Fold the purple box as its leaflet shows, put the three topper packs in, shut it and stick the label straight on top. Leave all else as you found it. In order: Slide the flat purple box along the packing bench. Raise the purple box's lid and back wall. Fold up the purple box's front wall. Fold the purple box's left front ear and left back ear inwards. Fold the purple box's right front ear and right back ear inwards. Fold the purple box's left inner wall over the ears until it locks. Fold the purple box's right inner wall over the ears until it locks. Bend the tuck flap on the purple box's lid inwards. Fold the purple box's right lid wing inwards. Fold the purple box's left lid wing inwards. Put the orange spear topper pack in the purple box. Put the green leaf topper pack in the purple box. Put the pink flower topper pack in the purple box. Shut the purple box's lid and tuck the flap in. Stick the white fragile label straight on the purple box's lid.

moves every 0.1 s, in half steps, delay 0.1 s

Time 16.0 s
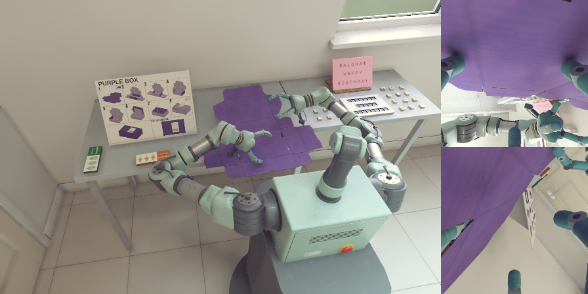C546 R562709511404524487483410459103t500438646i550529647m450529647e649701456 L539720464566569529433538564119t500565647i563467646m442467646e446698407

R516482466544462517500t500507500 L503510501
R516484466546464516500 Lt500504500i495499500
R516488466548464512500t500509501 Lt500505500i494499501
R516490466550466511500 L505512492492502495500t500506500
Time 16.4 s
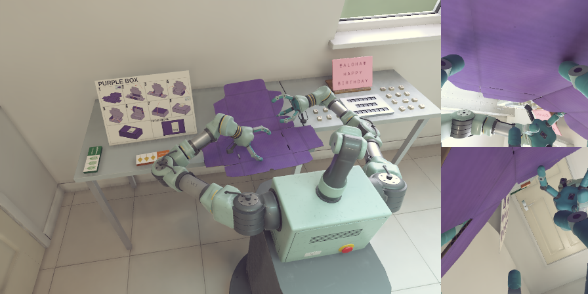C546 R565707506406521472502423436102t500438646i550529647m450529647e647698457 L539719465567571523433545559117t500563647i562467646m442467646e447697409

R517494467550466511500t500509501
R515496469551466512500 Lt500508499
R516498470551466512500t500507500 Lt500509499i499500500
R516500470550466511500 Lt500510499
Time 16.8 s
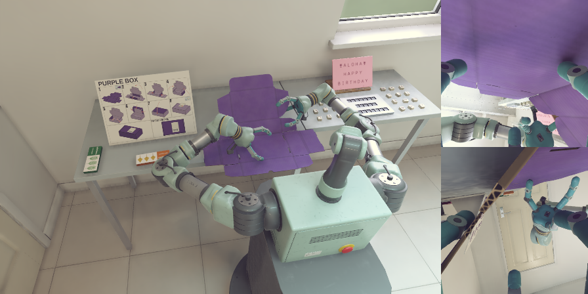C546 R568707501411525461520445419100t500442647i550529647m450529647e645695458 L539720464568570521434546560115t500562647i558467647m442467646e447697409

R518502472550466511500 Lt500511499
R518502472550466511500 Lt500511499
R517504475545466511500t500504500 Lt500512498
R512502482533476507500 Lt500512498
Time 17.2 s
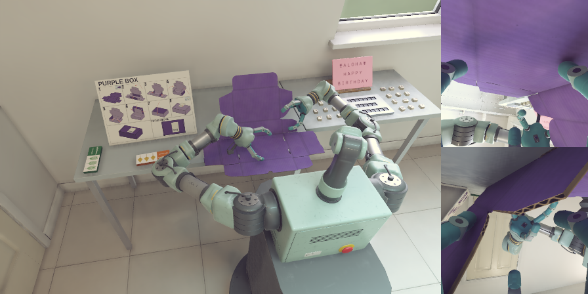C546 R572708496418532452540471413099t500444647i550529647m450529647e645692458 L540720464568570521434546559115t500563647i558467647m442467646e447698409

Rt500503500 Lt500513498
Lt500514498
R500498496
Rt500502500 Lt500515497
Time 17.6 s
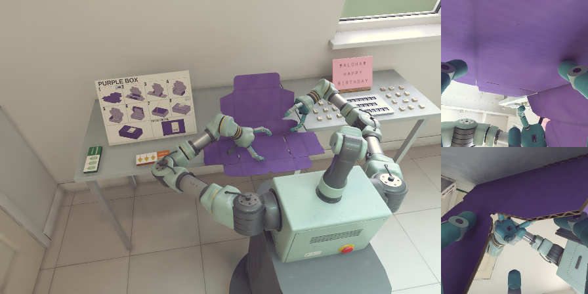C546 R573709495421536450547482414099t500443647i550529647m450529647e645691459 L540720464568570521434546559115t500564647i558467647m442467646e447698409

R500498493503498501500t500498500i503502500m497502500
R513502475516486499500t500487501i511506500m489506500 Lt500516497
R528506455534474497500t500476500i518510500m482510500
R541508445546464497500t500474498i518510500m482510500 Lt500516497
R547508451551462498500t500486498 Lt500517497
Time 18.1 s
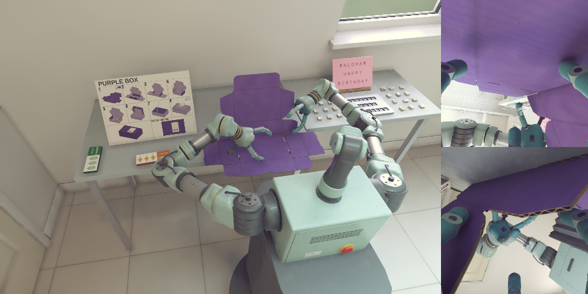C546 R577710490428544447557494418140t500419646i566538647m434538647e650689457 L540720464568570521434546559115t500564647i558467647m442467646e447698409

R547504465551462498500
R545502478554468498500 Lt500517497
R540498488558476498500t500503502 L497510502
R533498493558486498500t500506503 Lt500518496
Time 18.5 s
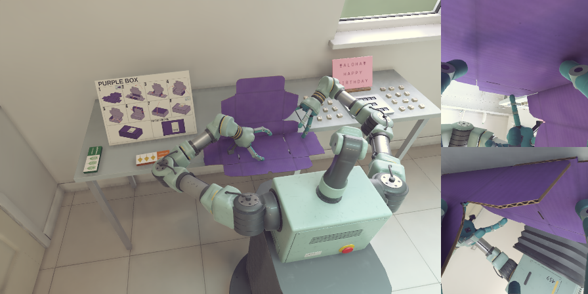C546 R584711485438559449570514430142t500412644i571541647m429541647e658685455 L540720464568570521434547559116t500565647i558467647m442467646e447698409

R521502496545494499500t500508504
R508510497t500508503
R499518498 Lt500518496
R494518499500500500500t500506502 Lt500518496
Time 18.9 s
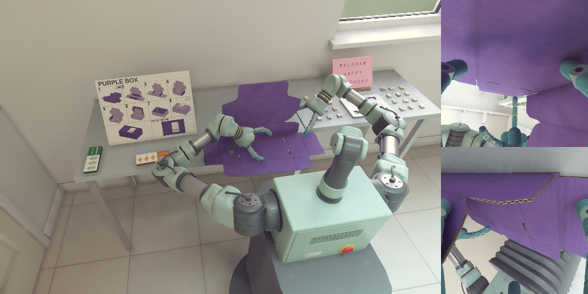C546 R588712485440570462573529439142t500416646i571541647m429541647e664684452 L540720464568570521434546559116t500565647i558467647m442467646e447698409

R496514498
Rt500505502 Lt500519496
hold
Rt500505502i502501499
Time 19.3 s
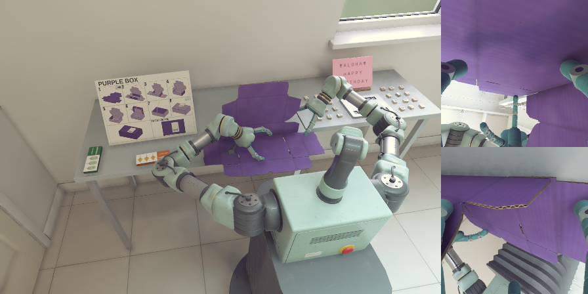C546 R588713485440571463573530439142t500417646i570540648m429541647e664684452 L540720464568570521434546559117t500566647i558467647m442467646e448698409

Lt500519495
L491510501496500498500
R494508494498494501500i503502498 L470508491497506495500
R495510492499490503500i504502498 L444504479498510489500
R495508489502486503500 L419504474497510485500t500516496
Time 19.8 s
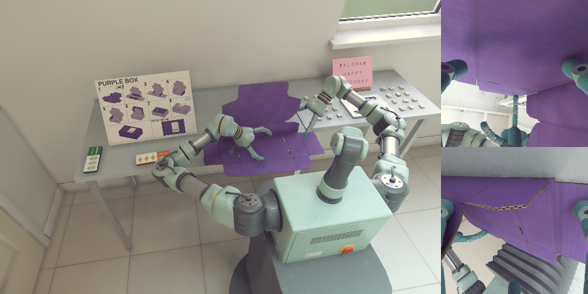C546 R588713485441571462574530440142t500418647i568540647m429541647e664684452 L538719463569569520436546561119t500570646i558467647m442467646e445698406

R496508486504486502500i506502498 L408504476499504484500
R496508486504484502500t500504501 L404506481499500484500t500511497
R496510486503484501500i507501498 L404506484499496484500t500509498
R497510488503484501500t500502500i507501497 L405508485497496485500t500507498
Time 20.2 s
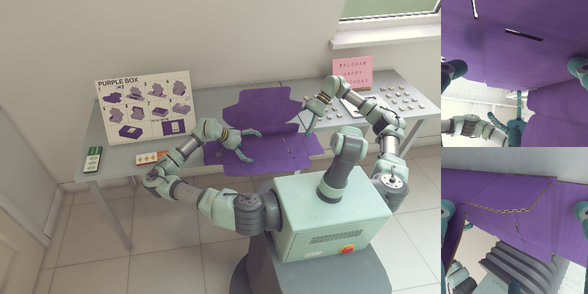C546 R588714484444573460579532447142t500420647i569541647m429541647e664683453 L525719460575563519442549565121t500573645i558467647m442467646e438699393

R497510488503486501500t500501500 L405508485499496487500t500505499
R500510488503486501500t500501500i509502496 L405508485500496488500t500505499
R500510488504486500500i509503496 L405508485500496488500t500505499
R498510489503484498500i509503496 L406508487499496487500t500506499
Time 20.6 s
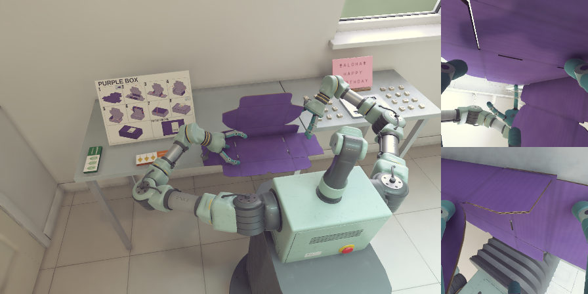C546 R589714482448575458583533455142t500419647i568540647m429541647e663682453 L508719458580556522446552566118t500568646i558467647m442467646e433699381

R498510489503484498500t500500501i510504496 L406508487499496487500t500506499
R498510489503484498500 L406508487500496488500
R501510490505484497500t500501501i510505496 L409510488500496488500t500508499
R501512487505478492500i511505495 L434508490t500508499
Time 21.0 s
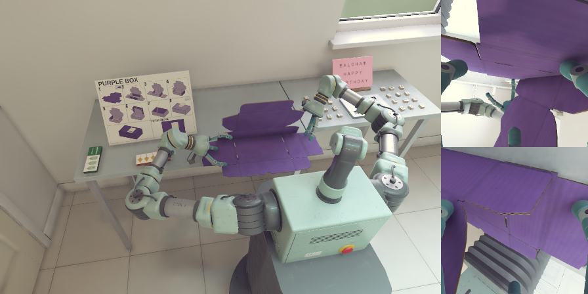C546 R589715480454577457588532464142t500418647i569539648m429541647e662680454 L493719456584549524449554566116t500564647i558467647m442467646e430698373

R500514486503468486500t500501500 L462508493t500509499
R499516484503462479500i512506494 Lt500511498
R499518484504462476500
R498522482508466471500i512506494 Lt500512498
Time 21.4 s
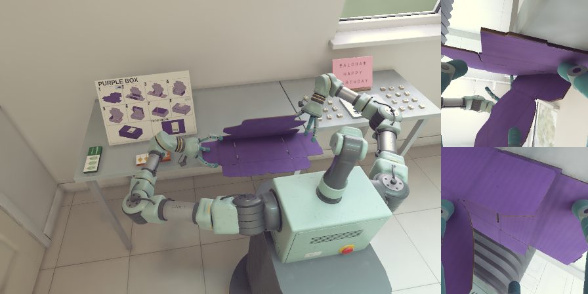C546 R589716478468582453594526480142t500418647i570540647m429541647e656675456 L489719455585547524450555567114t500563647i558467647m442467646e430697371

R499522484508470471500t500500499i511506494 Lt500513498
R499520487506478477500t500499500i511506494 Lt500514497
R499516491501488487500t500500501 Lt500515497
R498512494t500503502
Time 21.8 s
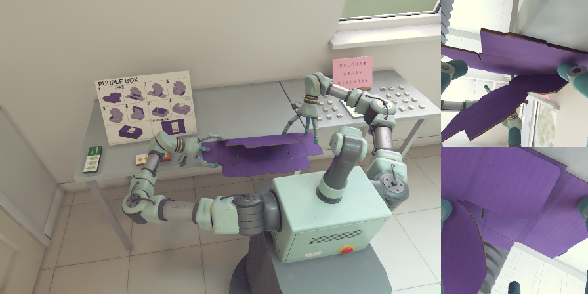C546 R590718476487587453599513496142t500415645i578544643m429541647e650670457 L489719455585547524450555567115t500563647i558467647m442467646e430697371

Rt500505502i501501500 Lt500515497
Rt500506502i499500501 Lt500515497
Rt500506502i498499501 Lt500516497
Rt500506503i496498502
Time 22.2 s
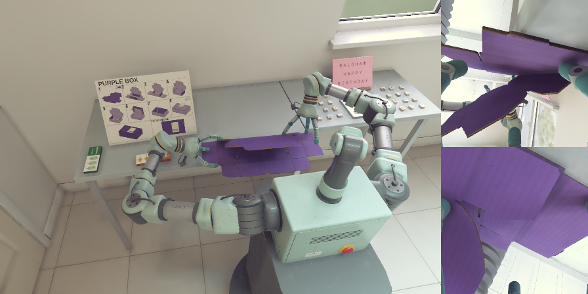C546 R590718476487588454599513496142t500415645i579545643m429541647e650670457 L489719455585548524450555567115t500564647i558467647m442467646e430697371

Rt500507503i495497503 Lt500517497
Ri493496504
Rt500508503i492496504 Lt500517497
Ri491495504
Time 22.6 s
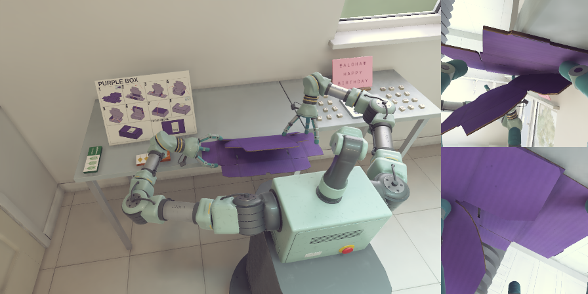C546 R590718476487588454599513497142t500416646i577545644m429541647e650670457 L489719455585548524450555567116t500565647i558467647m442467646e430697371

Rt500508503i491495504 Lt500517496
Rt500508503i492495504 Lt500518496
Rt500509503
Ri494496503
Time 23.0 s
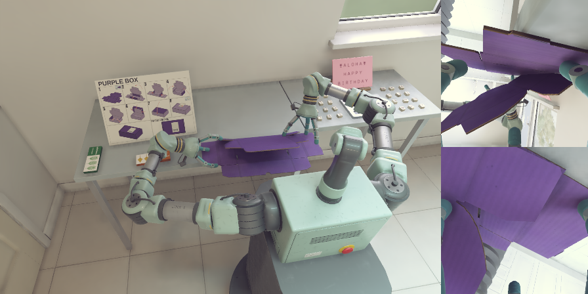C546 R590718476487588454599513497142t500416646i571542646m429541647e650670458 L489719455585547524450555567116t500565647i558467647m442467646e430697371

hold
Lt500519496
Rt500509503
Ri497497501
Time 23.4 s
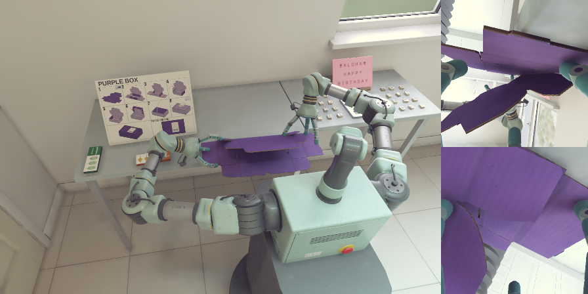C546 R590718476488588454599512497142t500417646i569541647m429541647e650670458 L489719455585547524450555567116t500565647i558467647m442467646e430697371

Lt500519495
hold
R500506500495506503500t500509503i499498500 Lt500519495
R500502504490516514500i500498500
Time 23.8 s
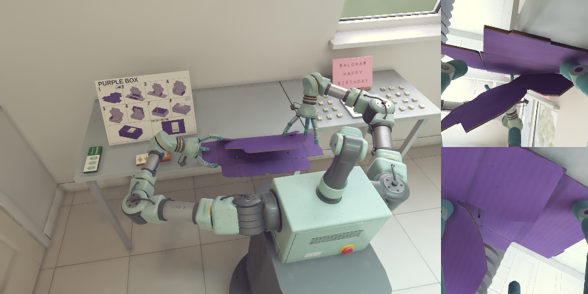C546 R590718476487588454599513497142t500418647i568540647m429541647e650670458 L489719455585547524450555567116t500565647i558467647m442467646e430697371

R502498511486526523500i500499500
R501496513487532528500i501499500
R500496514487538528500t500503501
R498496516487542525500t500500499i502500500
